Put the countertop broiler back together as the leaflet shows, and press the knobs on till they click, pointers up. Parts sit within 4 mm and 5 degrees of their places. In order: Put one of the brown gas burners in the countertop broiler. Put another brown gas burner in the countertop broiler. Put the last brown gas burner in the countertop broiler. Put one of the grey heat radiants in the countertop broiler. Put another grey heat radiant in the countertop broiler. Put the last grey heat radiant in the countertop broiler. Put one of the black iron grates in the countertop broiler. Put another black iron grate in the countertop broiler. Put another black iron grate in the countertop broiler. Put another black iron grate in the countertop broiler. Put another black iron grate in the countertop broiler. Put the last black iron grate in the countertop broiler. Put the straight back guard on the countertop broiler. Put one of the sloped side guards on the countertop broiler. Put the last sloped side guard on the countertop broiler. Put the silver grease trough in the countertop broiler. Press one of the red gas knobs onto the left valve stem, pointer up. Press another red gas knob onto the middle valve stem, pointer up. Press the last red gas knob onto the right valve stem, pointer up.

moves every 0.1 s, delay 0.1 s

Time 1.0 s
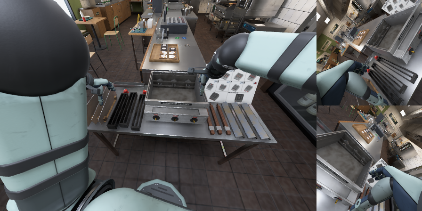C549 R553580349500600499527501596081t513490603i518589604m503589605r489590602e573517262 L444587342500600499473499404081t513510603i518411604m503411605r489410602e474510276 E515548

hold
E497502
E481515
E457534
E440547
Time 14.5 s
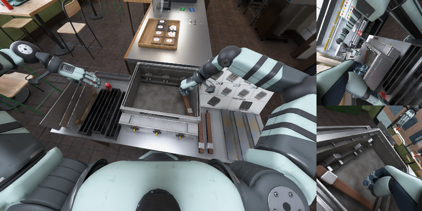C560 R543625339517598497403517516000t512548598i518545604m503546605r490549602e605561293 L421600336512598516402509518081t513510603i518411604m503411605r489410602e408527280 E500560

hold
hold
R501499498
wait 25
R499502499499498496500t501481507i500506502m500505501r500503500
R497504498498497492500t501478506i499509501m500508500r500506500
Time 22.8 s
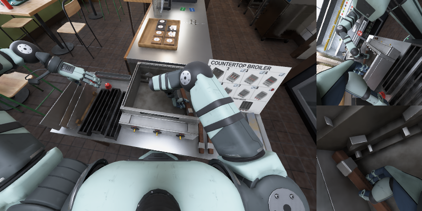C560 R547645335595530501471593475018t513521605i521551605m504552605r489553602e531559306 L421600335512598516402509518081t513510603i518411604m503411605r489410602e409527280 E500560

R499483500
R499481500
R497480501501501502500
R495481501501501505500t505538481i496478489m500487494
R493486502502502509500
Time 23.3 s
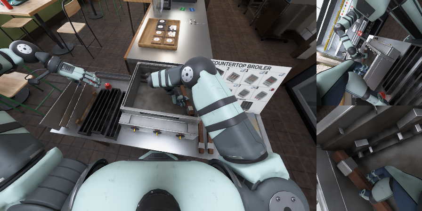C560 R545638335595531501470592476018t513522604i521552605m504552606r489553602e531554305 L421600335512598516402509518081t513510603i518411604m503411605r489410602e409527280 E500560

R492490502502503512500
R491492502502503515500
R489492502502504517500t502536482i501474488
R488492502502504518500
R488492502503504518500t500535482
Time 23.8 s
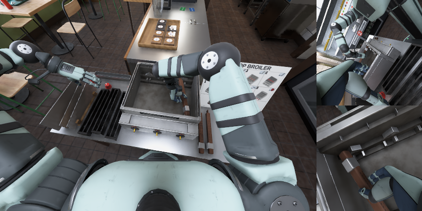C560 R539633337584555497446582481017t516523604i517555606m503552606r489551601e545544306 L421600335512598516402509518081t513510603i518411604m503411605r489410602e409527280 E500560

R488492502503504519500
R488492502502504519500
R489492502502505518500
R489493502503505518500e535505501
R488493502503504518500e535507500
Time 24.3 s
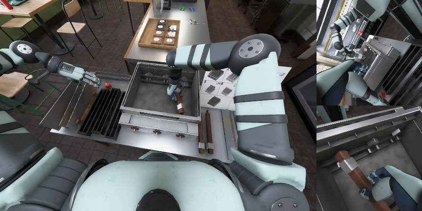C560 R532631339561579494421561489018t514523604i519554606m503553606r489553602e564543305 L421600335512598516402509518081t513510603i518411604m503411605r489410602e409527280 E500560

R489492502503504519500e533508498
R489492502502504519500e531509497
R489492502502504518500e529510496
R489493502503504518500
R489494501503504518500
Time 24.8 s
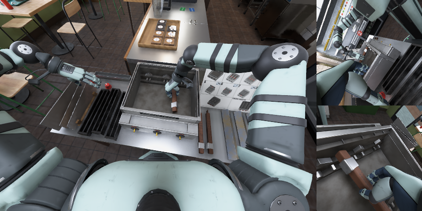C560 R525629341532595494405532498018t514523604i519554606m503553606r489553602e581548303 L421600335512598516402509518081t513510603i518411604m503411605r489410602e408527280 E500560

R489493502502504518500
R489493502502504519500
R489493502503504519500t501536482m501486493r501494498
R490494502503504518500
R489494501502504518500
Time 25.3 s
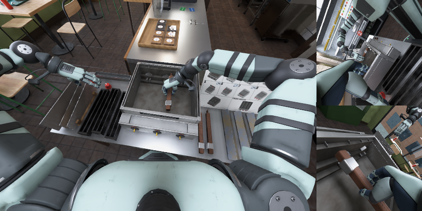C560 R518627343499600498400499507018t514523604i519553605m504553606r490553602e594557300 L421600335512598516402509518081t513510603i518411604m503411605r489410602e408527280 E500560

R490494501502504518500
R491495501502503516500
R493495502502503513500
R494496500502502510500i498477490
R496496500502502508500
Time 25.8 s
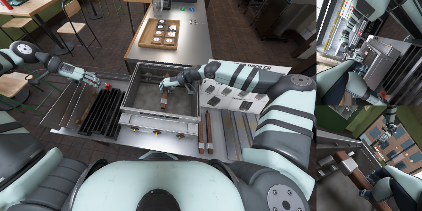C560 R512626344473596502404473512018t512522604i519552605m504552605r490552602e599565298 L421600335512598516402509518081t513510603i518411604m503411605r489410602e408527280 E500560

R498496499501501505500
R500497499
R500497499
hold
hold
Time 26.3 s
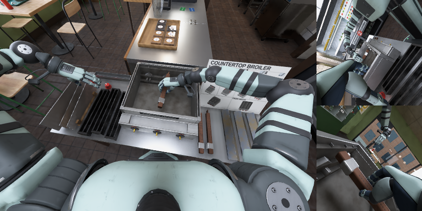C560 R511626345466594504407466514018t512521604i515552605m504552605r490551601e601567297 L421600335512598516402509518081t513510603i518411604m503411605r489410602e408527280 E500560

hold
R500496498500499498500
R499496499500498495500
R498496499499497492500
R497496499499496490500
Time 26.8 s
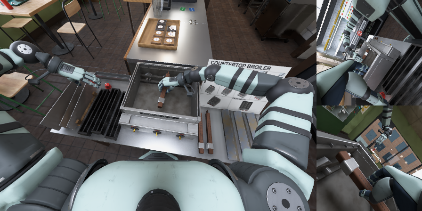C560 R511626345469595503406469512018t512521604i515552605m504551605r490551601e600566298 L421600335512598516402509518081t513510603i518411604m503411605r489410602e408527280 E500560

R498495499500496491500
R499496499500497493500
hold
R500497499500499498500t503538481i501477488m500488494r500496499
hold
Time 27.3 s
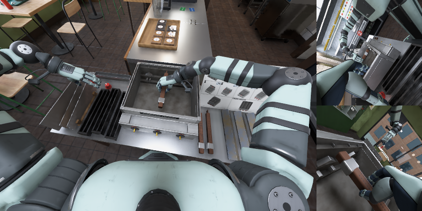C560 R510625345482598500402482507018t512522604i515552605m504552605r490551601e594560301 L421600335512598516402509518081t513510603i518411604m503411605r489410602e409527280 E500560

hold
Ri498479490
hold
R501497499500501500500
R501497498501503499500e501504500
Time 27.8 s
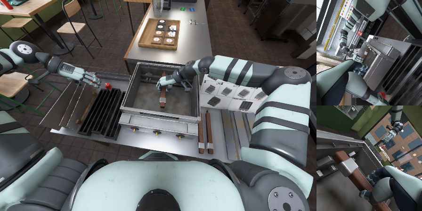C560 R510625345483598500402483507018t511521604i518551605m503551605r490552602e593560301 L421600335512598516402509518081t513510603i518411604m503411605r489410602e408527280 E500560

R500497498503505498500e503503499
R500497498503506498500
R500496498503506498500
R501497498502505498500
hold
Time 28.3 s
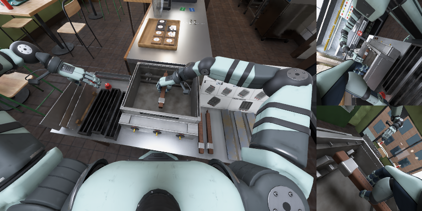C560 R510626345486599504402485515018t511521604i518551605m503551605r489552602e594560300 L421600335512598516402509518081t513510603i518411604m503411605r489410602e408527280 E500560

hold
hold
R500508499499499498500
R500519499498498495500t505539481m501489495r501494498
R500526499498498495500
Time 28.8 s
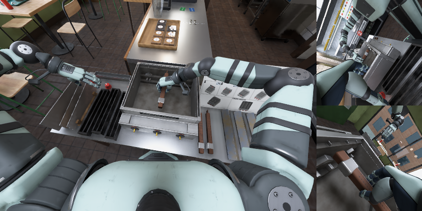C560 R510629345489599504402488516018t511521604i518551605m503551605r489552602e592561302 L421600335512598516402509518081t513510603i518411604m503411605r489410602e408527280 E500560

R500525500499499496500
R501524499
R500520499
R501516498
R501511499
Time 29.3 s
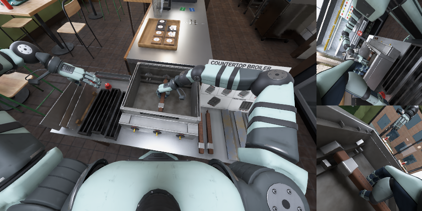C560 R510641345494600502401493515018t512521604i518551605m503551605r490551602e589565304 L421600335512598516402509518081t513510603i518411604m503411605r489410602e409527280 E500560

R501509499
R501508499
hold
R500499499
hold
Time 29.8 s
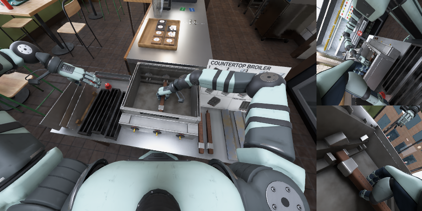C560 R510647345493600502401493514018t512521604i518551605m503551605r490551602e588569305 L421600335512598516402509518081t513510603i518411604m503411605r489410602e408527280 E500560

hold
R501500499t504531488i499484493m501492496r500496499
Rt501511497i500494498m500497499r500499500
Rt499500500i500501500m499500500r500501500
Rt499500500m500501500
Rt500500499i500501500m500501500r500501500
Ri500501500m500501500r500501500
Rt500498500i500503500m500503500r500503500
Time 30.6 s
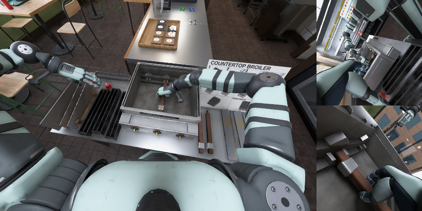C560 R510647345493600502401493515022t512518604i518553605m503553605r490553602e588569305 L421600336512598516402509518081t513510603i518411604m503411605r489410602e409527280 E500560

Rt500496500i500507500m500507500r500507500
Rt501495500i499509500m500509500r500509500
Rt501498500i499506500
R500497499t501500500
R500489499t500502500
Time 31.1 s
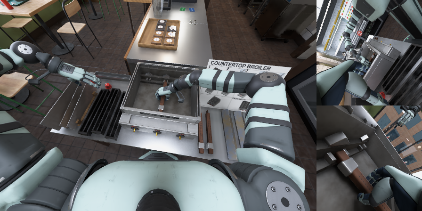C560 R510647345494600502401493515036t512514604i517562605m503563605r490563602e588568305 L421600336512598516402509518081t513510603i518411604m503411605r489410602e408527280 E500560

R501478498
R501465498e504483496
R501455498e503479495
R501449499e504475493
R503448497e504475492
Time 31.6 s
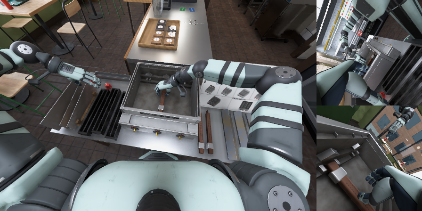C560 R510628345493600503401493515034t512516604i517562605m503563605r490563602e591559302 L421600335512598516402509518081t513510603i518411604m503411605r489410602e408527280 E500560

R512452491500500499500
R523462484499500498500
R535477476499500498500
R542490471499500497500
R545498470499500497500
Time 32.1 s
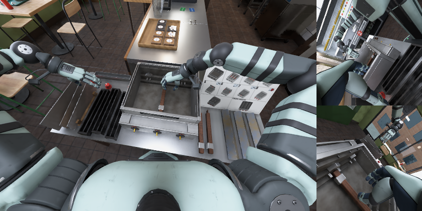C560 R523612336496600502401496515034t512516604i517562605m503563605r490563602e602550291 L421600336512598516402509518081t513510603i518411604m503411605r489410602e408528280 E500560

R545500470499500497500
R544500470499500497500
R544499470499500496500e528508466
R544499470499500496500e526512465
R544499470499500497500
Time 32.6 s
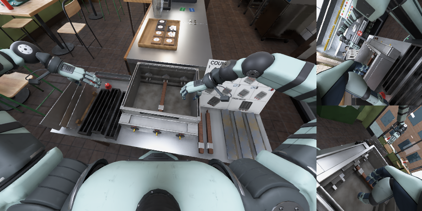C560 R544611323502600501401502515034t512516604i517562605m503563605r490563602e616551276 L421600336512598516402509518081t513510603i518411604m503411605r489410602e408528281 E500560

R544500470499500497500
R544500470499500496500
R544502470499501496500
R542506471499501496500 L500500499
R532520474499500496500
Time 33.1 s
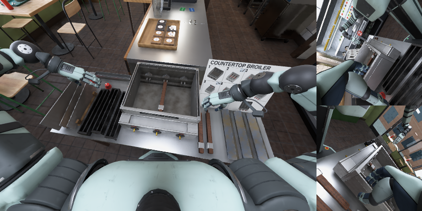C560 R567612307507600500402507516034t512516604i517562605m503563605r490563602e627561256 L421600336512598516402509518081t513510603i518411604m503411605r489410602e408528281 E500560

R522535479499500496500
R514546482498500496500
R509549485499500496500
R507549485499500496500
R507548485500501496500
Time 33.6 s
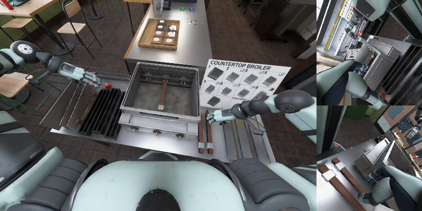C560 R577633297514599498402514516034t512516604i517562605m503563605r490563602e630573244 L421600336512598516402509518081t513510603i518411604m503411605r489410602e408528281 E500560

R506541488500501497500
R504531491
R502518494500500499500
R501508497
hold
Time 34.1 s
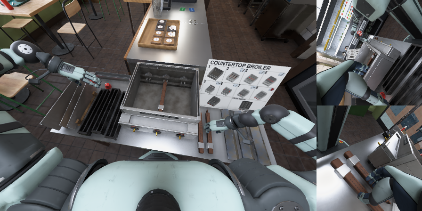C560 R579649292517598497403518516034t512516604i517562605m503563605r490563602e630578241 L421600336512598516402509518081t513510603i518411604m503411605r489410602e408528281 E500560

hold
hold
R501508499
R502516500
R502519500
R502516500
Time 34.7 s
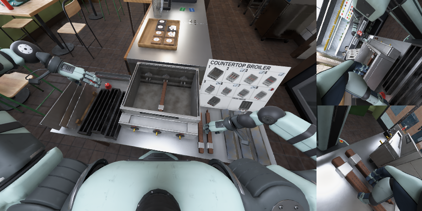C560 R580654292517598497403518516034t512516604i517562605m503563605r490563602e630577243 L421600336512598516402509518081t513510603i518411604m503411605r489410602e408528281 E500560

R504510499500500500500
R505504499
R505504498
R504507498m501499500
R502508498
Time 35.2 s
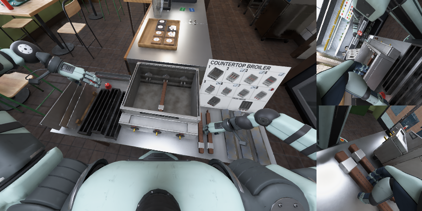C560 R582658292517598497403518516035t512516604i517563605m503564605r490563602e630577243 L421600336512598516402509518081t513510603i518411604m503411605r489410602e408528281 E500560

R501507499
R501505500r499500500
Ri501499500
hold
Ri500499501
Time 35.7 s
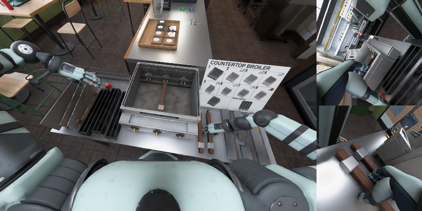C560 R582661292517599497403517516034t512516604i518563605m504562605r489563602e630577244 L421600336512598516402509518081t513510603i518411604m503411605r489410602e408528281 E500560

Rt500501500m499500500r501498500
Rt500505500i500496500r501494500
Rt500508500i500493500r500491500
Rt500510500i500490500
R502503498t500510500i500501500m500501500r500501500
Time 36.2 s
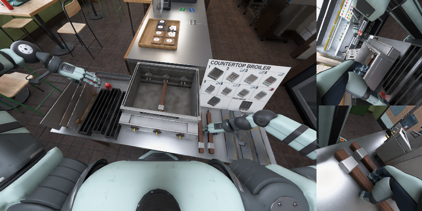C560 R582661292516599497403517516026t512522604i518559605m503561605r489558603e630577244 L421600336512598516402509518081t513510603i518411604m503411605r489410602e408528281 E500560

Rt501505499i499497499m500498500r500497499
Rt502519492i499488496m500493498r501495498
Rt504531484i499480493m500489497r501493498
Rt505533482i499479492m500490496r501493498
Rt505534482i499477492m501489497
hold
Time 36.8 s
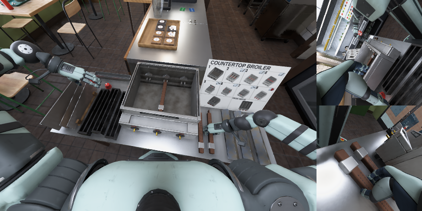C560 R582661292517599497403517516018t512526604i516556604m503557604r490556602e630577244 L421600336512598516402509518081t513510603i518411604m503411605r489410602e408528281 E500560

hold
hold
R502493499
R503483499
R501471502
R497463504i502475490m500490496r500496499
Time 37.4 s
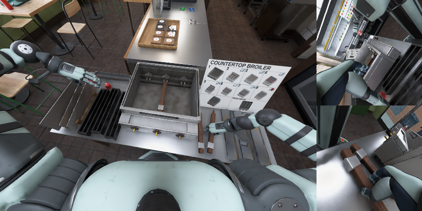C560 R582655292517598496403518516017t516527603i514558605m504556605r490553601e629578240 L421600336512598516402509518081t513510603i518411604m503411605r489410602e408528280 E500560

R494454508
R492450511t500532483
R491448514
R491448513
R491449513
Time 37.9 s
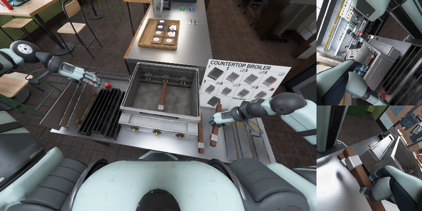C560 R579631298517598497403518516017t515527603i513558605m503556605r490553601e629572245 L421600336512598516402509518081t513510603i518411604m503411605r489410602e408528280 E500560

R489451513500499501500
R481456517t499532483i503474489
R472463520
R463476521
R458488522t500534482i496480492e482475538
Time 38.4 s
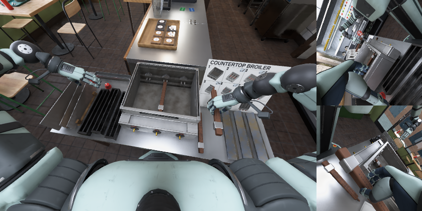C560 R570612307517599497403517516018t512525604i523555605m504556605r490557602e627560255 L421600336512598516402509518081t513510603i518411604m503411605r489410602e408528281 E500560

R456495525i494485494m500491496r500492498
R458497528500500501500
R463497534t506535482i496483493
R470498539i498481492
R477500543
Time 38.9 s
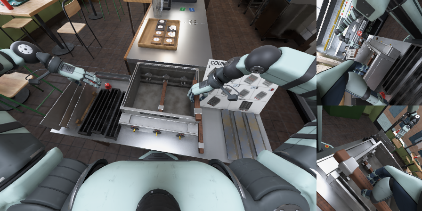C560 R549611323516599496403517515018t509526604i518556605m503557605r489557603e615548276 L421600336512598516402509518081t513510603i518411604m503411605r489410602e408528280 E500560

R483505543501500501500
R489516533
R494527522
R498528509t507534482i498480492m501490496
R500522502e499516508
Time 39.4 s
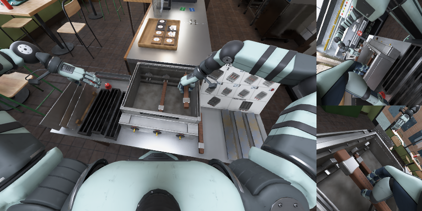C560 R541620340516599496402516515018t510525604i519556605m503557605r489557603e602548290 L421600335512598516402509518081t513510603i518411604m503411605r489410602e409527280 E500560

R501512499e501512504
R501504499e500505502
R500499499i499478491e499500501
Re499500501
hold
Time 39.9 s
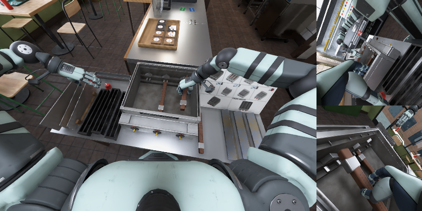C560 R541626340515599496402516515018t512526604i515556605m504556605r489555602e602553293 L421600335512598516402509518081t513510603i518411604m503411605r489410602e408527280 E500560

hold
R501496498502498502500i503476490
R501496498503497503500
R501496497504496504500i500477491
R502495497504495504500t501536481i492484494
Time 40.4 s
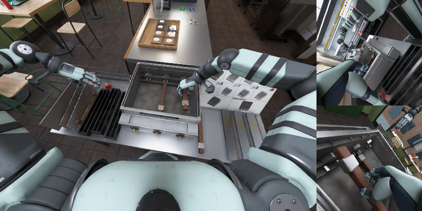C560 R541626340513599500402513513018t514524604i526553604m504555604r489556603e603553292 L421600335512598516402509518081t513510603i518411604m503411605r489410602e408527280 E500560

R501495498504495504500t504537480i491488495r501492497
R501496498503496503500t504536481i494484494
R500497498502497502500i498480492r501493498
R500497498t503533482i498477491r501495499
R500497498500499501500
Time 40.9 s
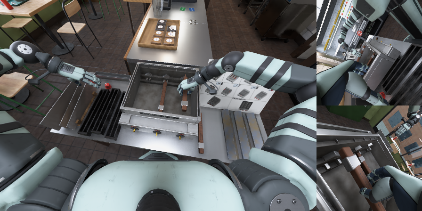C560 R542625340507600506400507506018t514526604i519557606m504556605r489555602e606554289 L421600335512598516402509518081t513510603i518411604m503411605r489410602e408527280 E500560

hold
hold
R502507499501499503500t502533482i501476490r500495499
R503517500502498505500
R503525500502497505500
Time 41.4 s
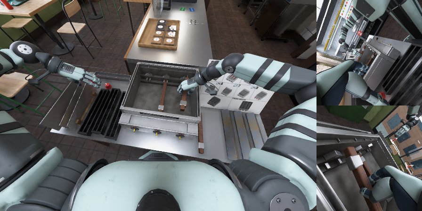C560 R542628340504600506400504504017t514526603i512557605m503555604r489553602e607556289 L421600335512598516402509518081t513510603i518411604m503411605r489410602e409527280 E500560

R501525500502498504500t501533482i504475489r500496499
R500523499
R500518499t499534482i501476490r500497499
R500514498i496481493r501494498
R500511498
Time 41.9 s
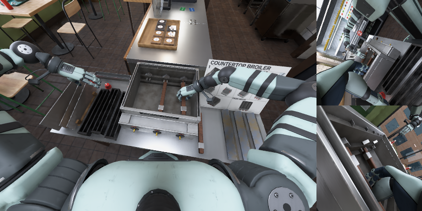C560 R542642340499600508400499503018t515524604i524555605m504554604r489553603e608563290 L421600335512598516402509518081t513510603i518411604m503411605r489410602e408527280 E500560

R499509499
R499508499
R500507499i496480492
R501507499
hold
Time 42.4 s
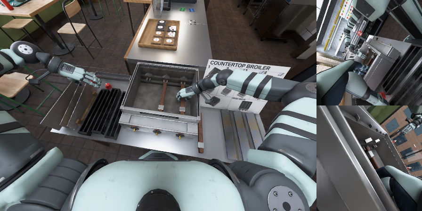C560 R542644341499600509400499502018t513525604i517556605m504555604r489554603e607565292 L421600336512598516402509518081t513510603i518411604m503411605r489410602e408528281 E500560

Ri500478491r501493498
R501504499
R501492498t504534482i498477491
R501484498
R501477498
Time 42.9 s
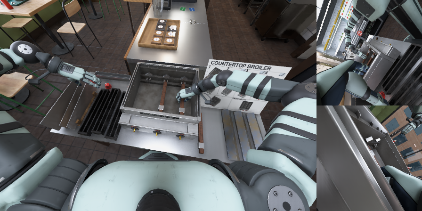C560 R542643340499600508400499503018t514526604i516557605m504556605r489554603e608564290 L421600335512598516402509518081t513510603i518411604m503411605r489410602e408527280 E500560

R501474498
R501475499
R500476499
R500477499r500497499e500494498
R500476499
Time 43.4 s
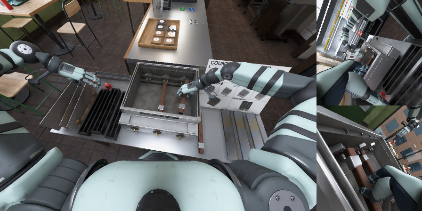C560 R542632340499600508400499502017t516526604i514557605m503555604r489552602e609559288 L421600335512598516402509518081t513510603i518411604m503411605r489410602e408527280 E500560

R500477498
R500479498
R500485498t500534482r500498499
R500491499
hold
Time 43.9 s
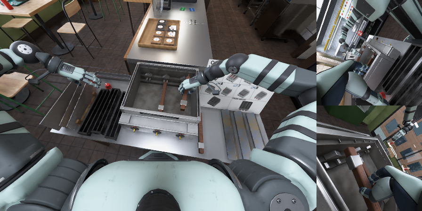C560 R542624340499600508400499502017t516526604i514557605m503555604r489552602e609556287 L421600335512598516402509518081t513510603i518411604m503411605r489410602e408527280 E500560

Rt499534482i503477491r501497499
hold
hold
Rt499535481i496480492r501492497
Rt502535481i495483493
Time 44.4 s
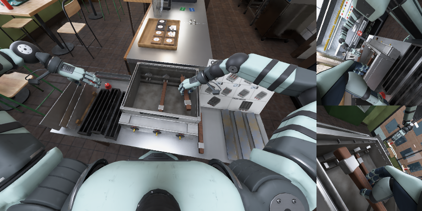C560 R542624340499600508400499502018t511525604i522554605m504556605r490557604e609556287 L421600335512598516402509518081t513510603i518411604m503411605r489410602e408527280 E500560

R500503498501499501500
R500513498504497502500t504535481i498481492
R501522498505497502500
R501525498504498501500
R500525499503499501500
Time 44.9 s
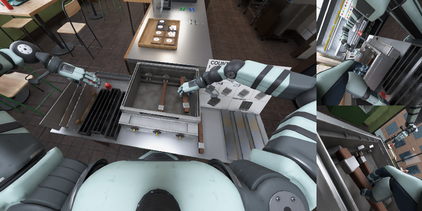C560 R542633340497599513400497499018t511525604i518555605m504556605r490556603e610560287 L421600335512598516402509518081t513510603i518411604m503411605r489410602e408527280 E500560

R500522499
R500518498
R500513499
R500510498
R500509498
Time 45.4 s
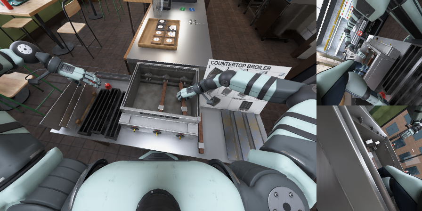C560 R542643340496599514400496498018t512525604i518556605m504556605r490555603e609564289 L421600335512598516402509518081t513510603i518411604m503411605r489410602e408527280 E500560

R500507498
R501507498
Rt505535481i499481493r500492497
hold
hold
